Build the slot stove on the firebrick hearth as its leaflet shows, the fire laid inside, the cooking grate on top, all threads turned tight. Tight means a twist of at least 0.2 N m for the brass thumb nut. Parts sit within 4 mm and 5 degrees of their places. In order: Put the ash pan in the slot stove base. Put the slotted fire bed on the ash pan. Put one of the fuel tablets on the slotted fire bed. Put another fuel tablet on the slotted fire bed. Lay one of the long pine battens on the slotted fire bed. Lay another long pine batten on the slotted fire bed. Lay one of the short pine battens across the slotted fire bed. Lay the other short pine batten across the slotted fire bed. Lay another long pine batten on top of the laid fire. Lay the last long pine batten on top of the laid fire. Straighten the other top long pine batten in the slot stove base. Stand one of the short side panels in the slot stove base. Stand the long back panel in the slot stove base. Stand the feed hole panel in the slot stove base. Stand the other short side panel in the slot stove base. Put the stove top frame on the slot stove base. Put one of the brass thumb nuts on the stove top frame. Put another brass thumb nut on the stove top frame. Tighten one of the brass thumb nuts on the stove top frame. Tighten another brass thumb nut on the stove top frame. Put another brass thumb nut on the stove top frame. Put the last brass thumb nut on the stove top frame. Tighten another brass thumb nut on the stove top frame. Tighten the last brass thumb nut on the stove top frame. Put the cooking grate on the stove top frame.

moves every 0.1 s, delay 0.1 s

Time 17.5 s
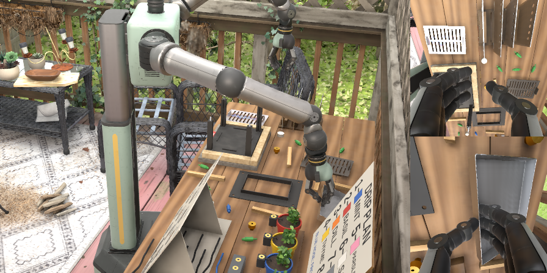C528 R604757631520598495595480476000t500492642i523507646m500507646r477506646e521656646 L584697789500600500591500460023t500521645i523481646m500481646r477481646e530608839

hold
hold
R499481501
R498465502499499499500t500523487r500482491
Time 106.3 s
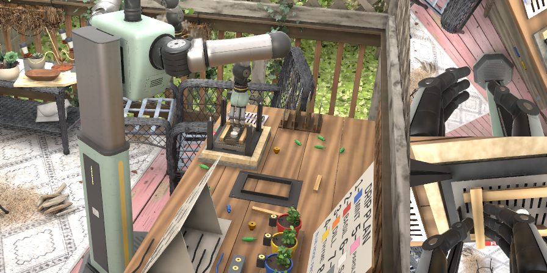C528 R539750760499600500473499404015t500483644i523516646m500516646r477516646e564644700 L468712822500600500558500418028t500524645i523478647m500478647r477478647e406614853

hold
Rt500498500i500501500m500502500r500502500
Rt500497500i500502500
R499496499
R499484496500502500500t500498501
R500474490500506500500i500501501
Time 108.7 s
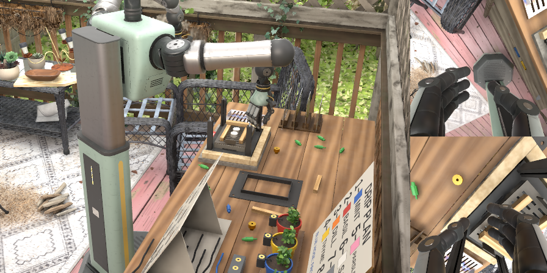C528 R560742744499600500413499450028t500476645i523522647m500522646r477522647e564643677 L468712822500600500558500418028t500524645i523478647m500478647r477478647e406614853

hold
R499497500e500495503 L499498500
R499493499e500491502 L499493500e501494500
R499487500e500487501 L499487500e501488500
R499482499e500484501 L498482499e501483500
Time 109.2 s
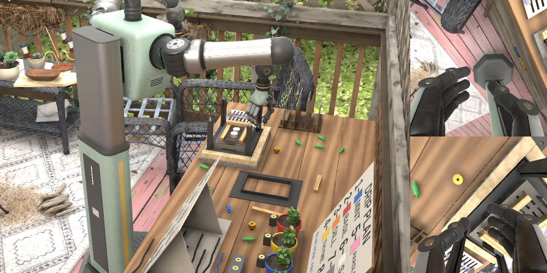C528 R560741744499600500414499450028t500476645i523522647m500522646r477522647e563641677 L468711822500600500558500418028t500524645i523478647m500478647r477478647e406613853

R499476499e500480501 L498476499e500480500
R499473499e500477501 L499473499e500478499
R499477500e500479502 L499478499e501480500
R499480500e500481502 L499480500e502481500
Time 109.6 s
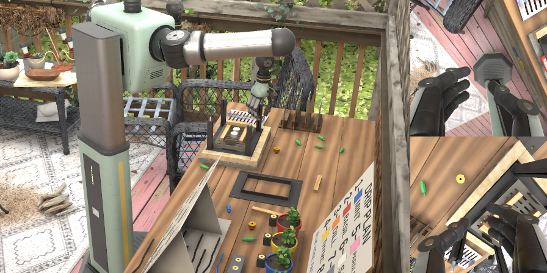C528 R560731744499600500414499450028t500476645i523522647m500522646r477522647e563632676 L468701822500600500558500418028t500524645i523478647m500478647r477478647e405605853

R499480500e500481502 L499480500e502481500
R499480500e500481502 L499480500e502481500
R499480500e500481502 L499480499e502481500
R499481499e500481502 L498481499e502482501
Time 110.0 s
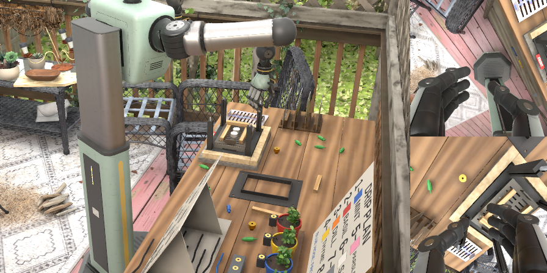C528 R560723744499600500414499450028t500476645i523522647m500522646r477522647e563624676 L468693822500600500558500418028t500524645i523478647m500478647r477478647e406596853

R499478499e500479501 L498478499e501480500
R498479500e500480502 L499480500e501481500
R498480500e500482502 L499481500e502482500
R499481500e500482502 L499481500e502482501
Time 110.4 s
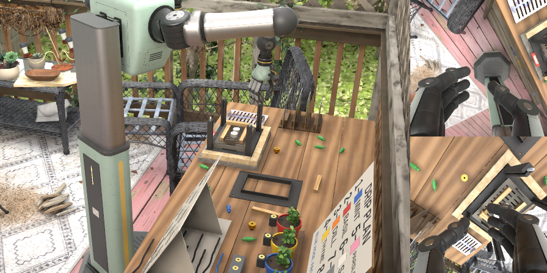C528 R560714744499600500414499450028t500476645i523522647m500522646r477522647e563615676 L468684822500600500558500418028t500524645i523478647m500478647r477478647e405587853

R500479500e500479501 L499479499e501480500
R499481499e500481502 L499481499e502482500
R498481499e500482502 L498481499e502482500
R498482499e501482502 L498482500e502482501
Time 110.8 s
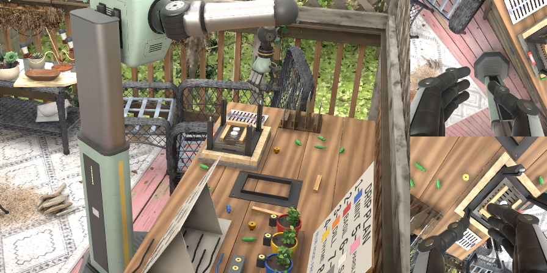C528 R560705744499600500414499450028t500476645i523522647m500522646r477522647e563605676 L468675822500600500558500418028t500524645i523478647m500478647r477478647e406577853

R499485500e501482503 L499485500e504482502
R499491500e501489503 L499492500e504490501
hold
hold
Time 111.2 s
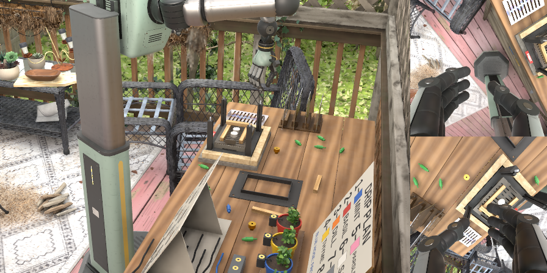C528 R560700744499600500413499450028t500476645i523522647m500522646r477522647e564600677 L468670822500600500558500418028t500524645i523478647m500478647r477478647e406572853

hold
hold
R506507488500504499500
R514516476500508499500
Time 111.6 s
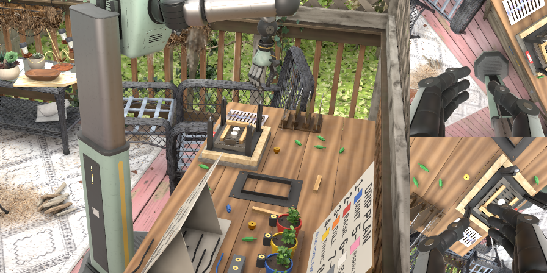C528 R560700744499600500413499450028t500476645i523522647m500522646r477522647e563600677 L468670822500600500558500418028t500524645i523478647m500478647r477478647e406572853

R520522467500510500500
R523525462501512500500
R524527460500513500500
R524528459500513500500e493510476
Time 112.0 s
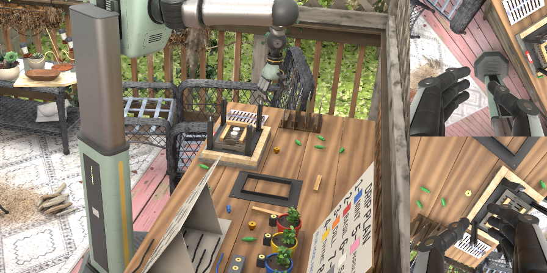C528 R569710729499600500406499465028t500476645i523522647m500522646r477522647e562606666 L468670822500600500558500418028t500524645i523478647m500478647r477478647e406572853

R524527461500513499500e493513476
R524526462500513499500e492515480 L498500500
R523527461500513499500e493515483
R524526461500513499500
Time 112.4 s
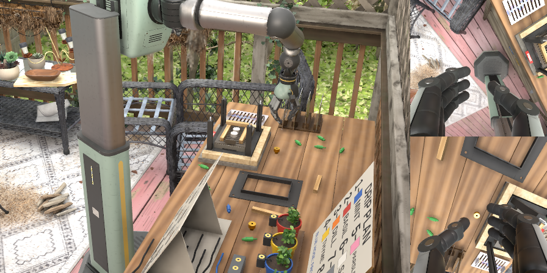C528 R582724710499600500401499487028t500476645i523522647m500522646r477522647e557613653 L468670822500600500558500418028t500524645i523478647m500478647r477478647e406572853

R523527460500513500500
R523526462500513500500
R524527461500514499500
R524526463500513499500
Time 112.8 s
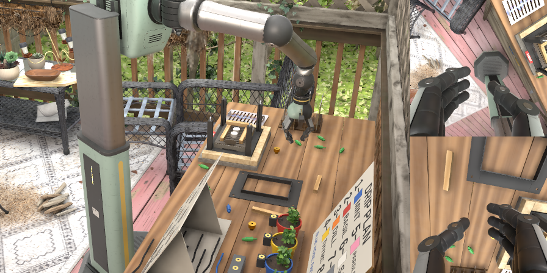C528 R591735695499600500400499504028t500476645i523522647m500522646r477522647e556616650 L468670822500600500558500418028t500524645i523478647m500478647r477478647e406572853

R523526462500513499500
R523526462500513499500
R521524465500512499500
R519520470500510499500
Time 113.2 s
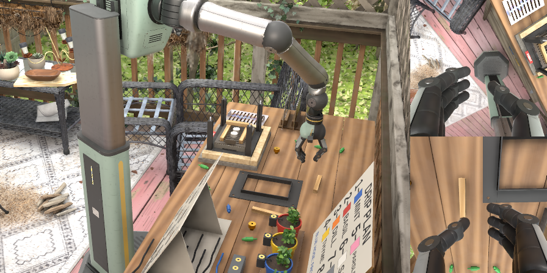C528 R603749677499600500403499526028t500476645i523522647m500522646r477522647e556623652 L468670822500600500558500418028t500524645i523478647m500478647r477478647e406572853

R513514478500507499500
R508509485500505499500
R504504493500503499500
hold
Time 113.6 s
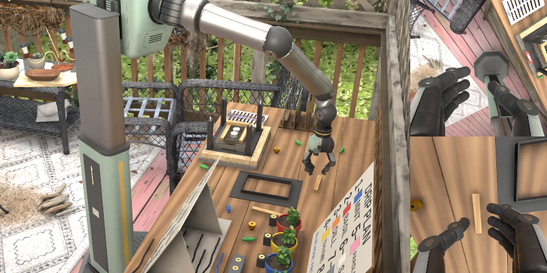C528 R608754670500600500406500533028t500476645i523522647m500522646r477522647e556626655 L468670822500600500558500418028t500524645i523478647m500478647r477478647e406572853

hold
hold
R501513506501500500500
R504527513
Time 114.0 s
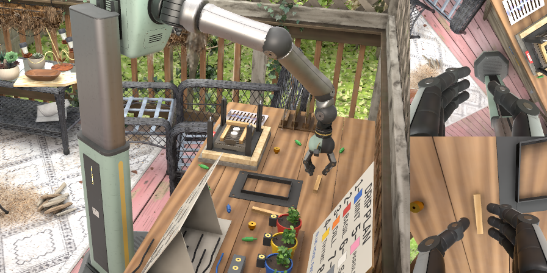C528 R608754670500600500406500534028t500476645i523522647m500522646r477522647e556627655 L468670822500600500558500418028t500524645i523478647m500478647r477478647e406572853

R504532514
R503527510t500502500i500498500m500499500r500498500
R500521506t500505500i500495500m500496500r500495500
R498512502
